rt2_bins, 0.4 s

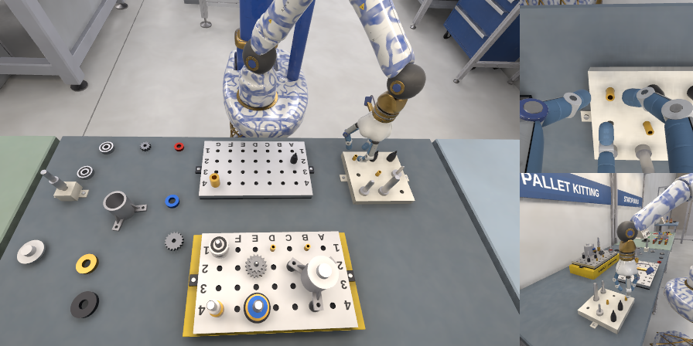R 368 301 932, -1 -2 -100, 51 86 -3, 40, tips 0 -28 146, 25 14 147, -24 14 146. Base. Camera 820 -50 1525, -53 6 -85, 3 100 5

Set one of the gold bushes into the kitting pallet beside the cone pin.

0 128 128 120 128 128 128 183 128 128 128 128 128 128 128 128 128 128 128 128
